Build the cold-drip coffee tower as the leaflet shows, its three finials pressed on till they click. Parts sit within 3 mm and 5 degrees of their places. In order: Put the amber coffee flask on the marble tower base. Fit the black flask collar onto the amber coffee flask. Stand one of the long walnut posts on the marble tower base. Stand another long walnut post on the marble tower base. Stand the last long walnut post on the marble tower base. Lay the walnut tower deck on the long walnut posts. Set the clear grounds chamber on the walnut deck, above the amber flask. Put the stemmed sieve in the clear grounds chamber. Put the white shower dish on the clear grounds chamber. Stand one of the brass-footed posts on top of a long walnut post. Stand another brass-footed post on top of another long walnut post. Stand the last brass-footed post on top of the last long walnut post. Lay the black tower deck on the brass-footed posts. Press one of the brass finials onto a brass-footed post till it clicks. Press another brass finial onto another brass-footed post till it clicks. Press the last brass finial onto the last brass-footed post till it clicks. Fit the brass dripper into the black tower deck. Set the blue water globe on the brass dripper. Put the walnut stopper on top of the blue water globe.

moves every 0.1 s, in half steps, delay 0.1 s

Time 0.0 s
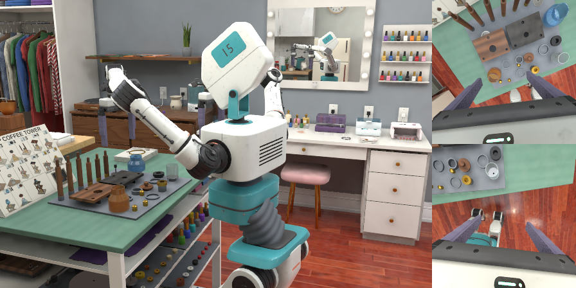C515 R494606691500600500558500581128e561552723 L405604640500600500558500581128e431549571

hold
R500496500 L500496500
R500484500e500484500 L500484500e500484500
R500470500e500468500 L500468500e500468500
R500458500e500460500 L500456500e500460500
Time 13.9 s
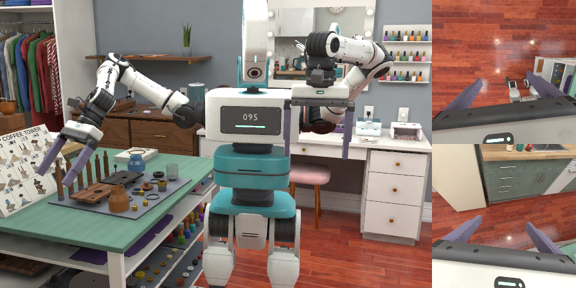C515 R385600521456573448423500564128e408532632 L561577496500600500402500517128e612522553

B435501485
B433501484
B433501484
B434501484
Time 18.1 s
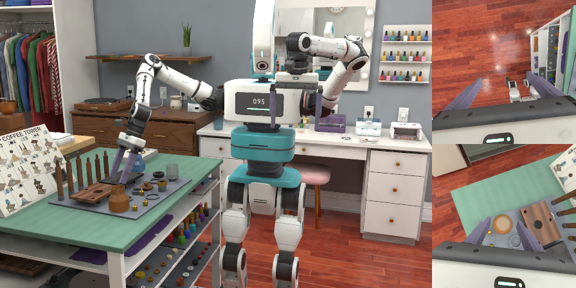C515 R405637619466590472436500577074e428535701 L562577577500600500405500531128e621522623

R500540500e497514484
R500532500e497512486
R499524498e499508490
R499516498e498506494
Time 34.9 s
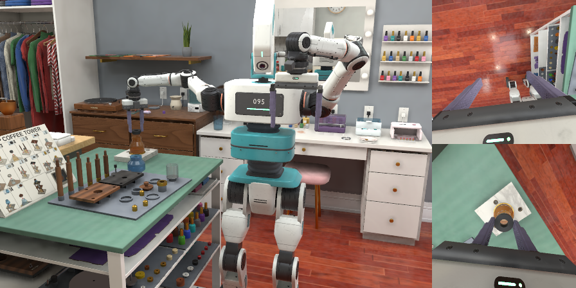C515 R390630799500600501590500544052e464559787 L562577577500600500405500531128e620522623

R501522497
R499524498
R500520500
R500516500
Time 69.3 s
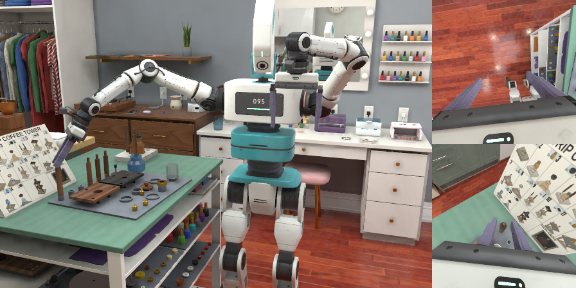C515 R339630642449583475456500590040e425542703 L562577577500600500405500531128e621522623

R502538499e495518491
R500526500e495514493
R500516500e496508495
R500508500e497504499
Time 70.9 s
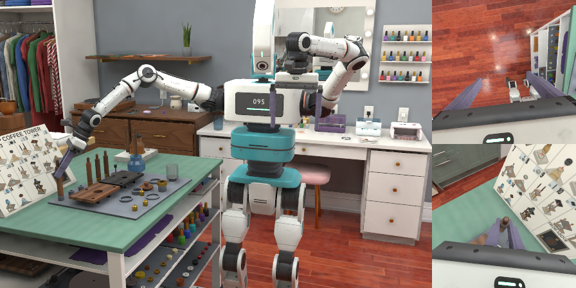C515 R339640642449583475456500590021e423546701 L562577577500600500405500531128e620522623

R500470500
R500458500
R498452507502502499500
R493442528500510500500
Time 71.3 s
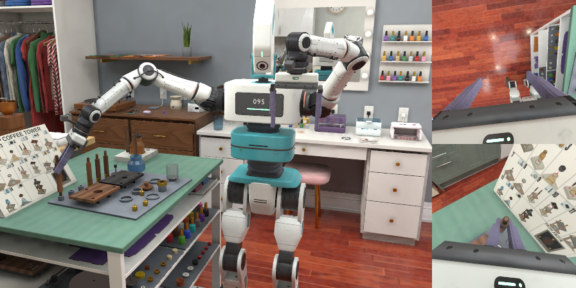C515 R339634642449583475456500590019e424544702 L562577577500600500405500531128e620522623

R487436553500518500500e517458524
R482440576500524500500e517458526
R481448591500528500500e517462530
R482458600500530500500e517466530
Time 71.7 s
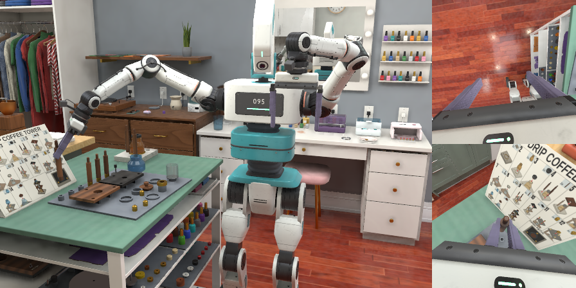C515 R337621653447583481467500594019e427535708 L562577577500600500405500531128e620522623

R485462603502532499500
R490466605502534499500
R492470606502534499500
R495474608502534499500e520474516
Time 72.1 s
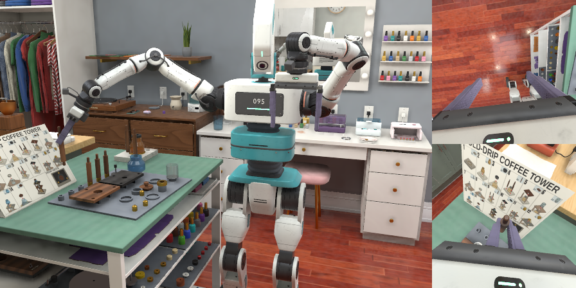C515 R333612675444583494490500600018e431528715 L562577577500600500405500531128e621522623

R499476608502534499500
R506476608501536502500
R510478609501536502500e517484532
R515480609502536499500e515488531
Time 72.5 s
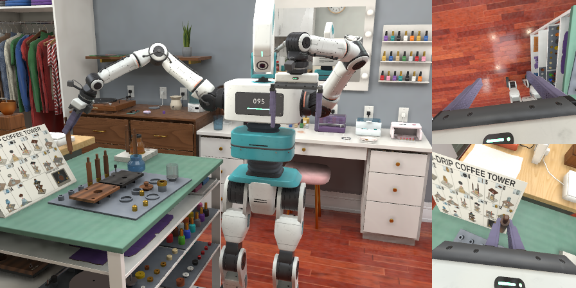C515 R333607696444583507513500599019e435523720 L562577577500600500405500531128e621522623

R518482608502536499500e515486520
R522482607502536499500e517486524
R526486605500536500500e515492531
R530486604500536500500e517490524
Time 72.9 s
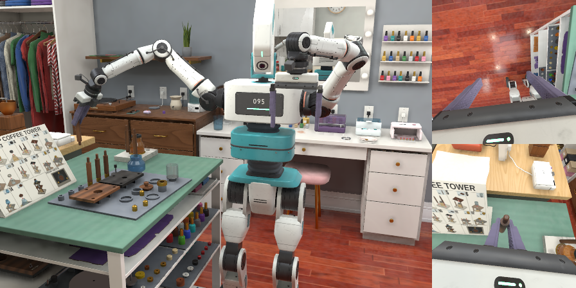C515 R337602724449583524543500590021e439520727 L562577577500600500405500531128e621522623

R536488604502536499500e515488514
R539488601502536499500e516488509
R542490598502536499500e514490510
R545490594499536498500e514490510
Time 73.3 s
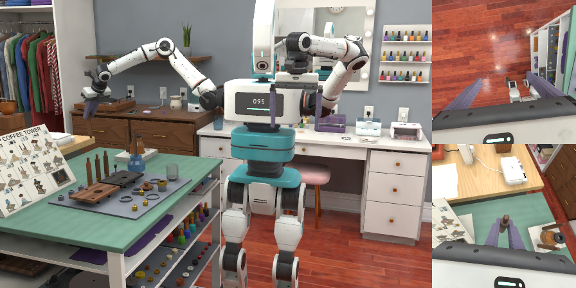C515 R344600747457582537566500575021e443518732 L562577577500600500405500531128e621522623

R549492593500536500500
R552494590502536499500
R555496587502536499500
R559496583500536500500
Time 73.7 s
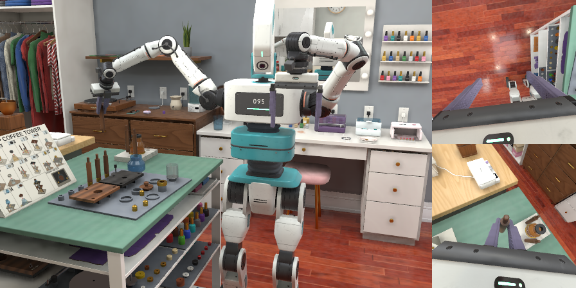C515 R355598768470583548584500554021e446516735 L562577577500600500405500531128e621522623

R564498580500536500500e511494507
R567500578502536499500e508496504
R568502574501536497500e505498509
R569504569499536498500e506500513
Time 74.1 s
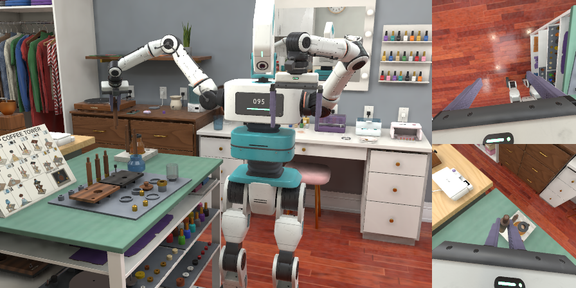C515 R369598786484582554596500529021e449514737 L563577577500600500405500531128e621522623

R570508569500536500500e506500513
R574512566502536499500e504500511
R576516560502536499500e502502512
R578526555500536500500e500506513
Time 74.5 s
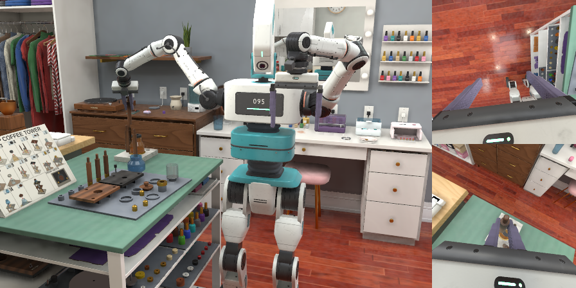C515 R384599802500583556600500501021e450514740 L562577577500600500405500531128e621522623

R576534550500534500500
R562550540500528500500
R545566527499520498500
R522580514501510497500
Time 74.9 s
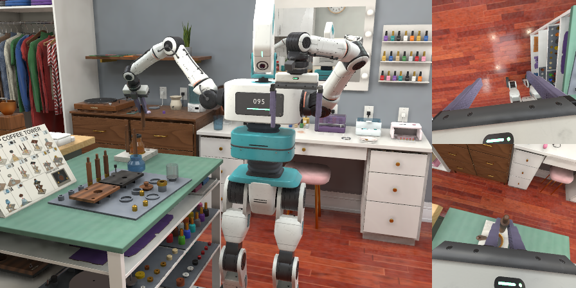C515 R400607813513583555597500476021e449516744 L563577577500600500405500531128e621522623

R506584504
R500574500
R499556498
R500536500
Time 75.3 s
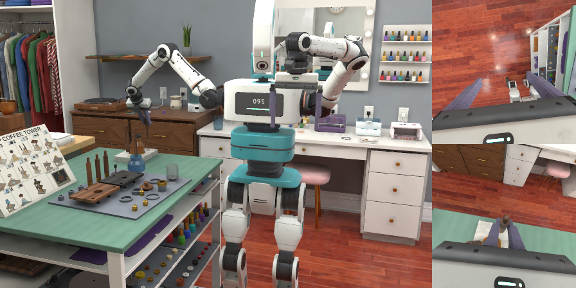C515 R403623815517582554596499471021e442524746 L562577577500600500405500531128e621522623

R500520500
R499510498
hold
hold
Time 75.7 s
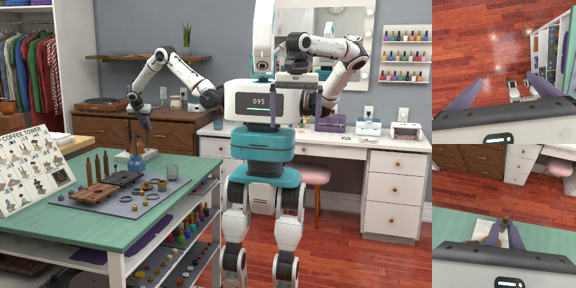C515 R403631815517582554596499472021e440526746 L562577577500600500405500531128e621522623

hold
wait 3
R499504498504500501500
R499508496510500499500
R499512496508500499500
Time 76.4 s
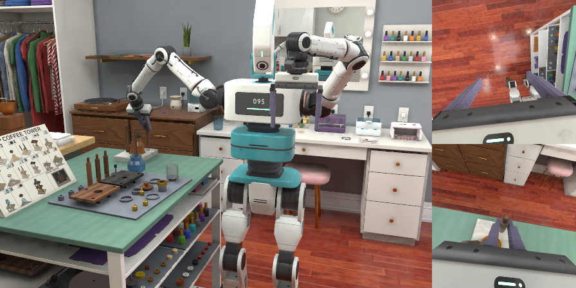C515 R403631815517582555596500471021e439526745 L562577577500600500405500531128e621522623

R499512498504500501500
R500512500502500499500
R500512500
R499512498
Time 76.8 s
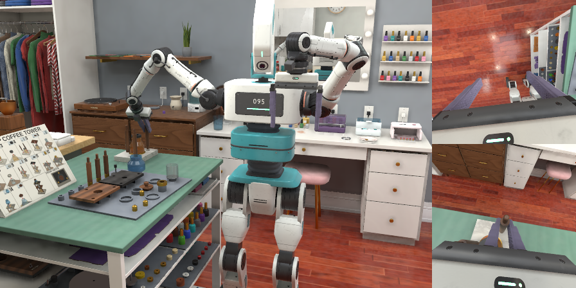C515 R403633814517579559596501471021e436529743 L562577577500600500405500531128e621522623

R500512500
R500516500
R499522498
R499518498
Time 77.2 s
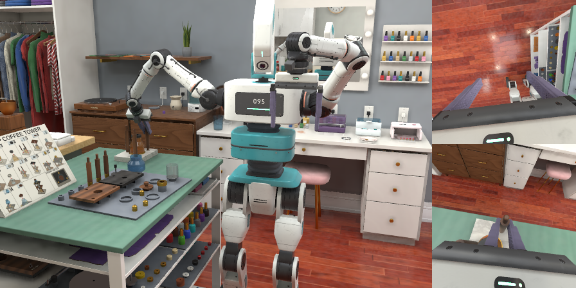C515 R403636814517579559596500471021e435530743 L563577577500600500405500531128e621522623

R499510498
R499504498
hold
hold
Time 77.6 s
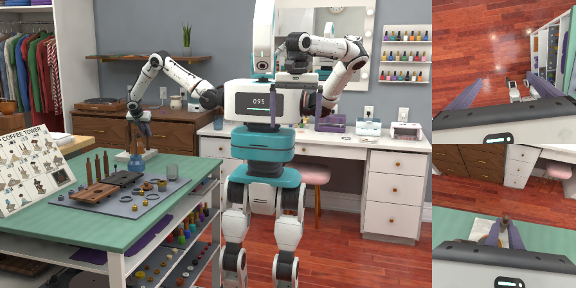C515 R403639814517578560596500471021e434532743 L563577577500600500405500531128e621522623

R499502498498500501511
hold
hold
hold
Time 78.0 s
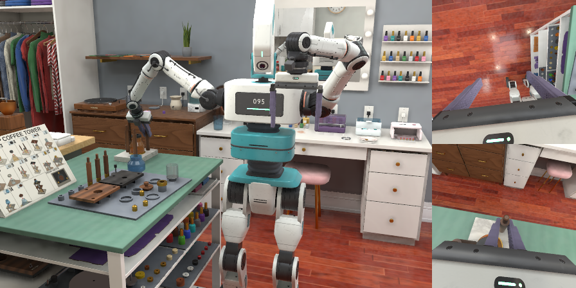C515 R403639814517579559596501471030e434532743 L562577577500600500405500531128e621522623

R500498500
hold
hold
hold
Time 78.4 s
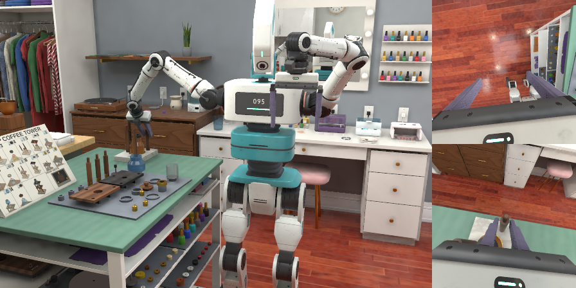C515 R403639814517579559596501471032e434532743 L562577577500600500405500531128e621522623

R500484500
R500468500
R500466500
R500474500
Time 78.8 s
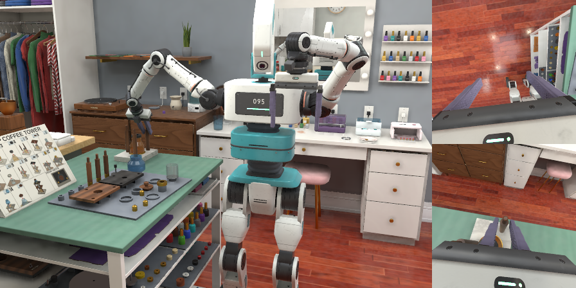C515 R403636814517579559596501471032e435530743 L562577577500600500405500531128e621522623

R500488500
hold
R501500502
hold
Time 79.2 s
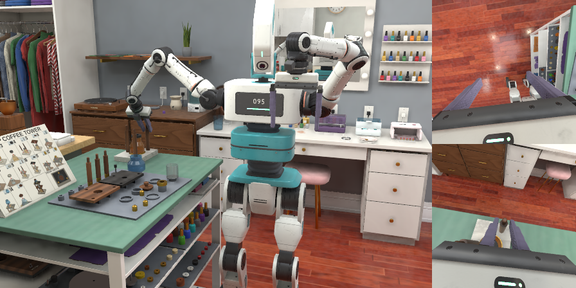C515 R403632814517579559596501471032e437528743 L562577577500600500405500531128e621522623

R500496500500500500540
R500480500500500500540e505490490
R500460500500500500540e513478489
R497438497500498500540e525468493
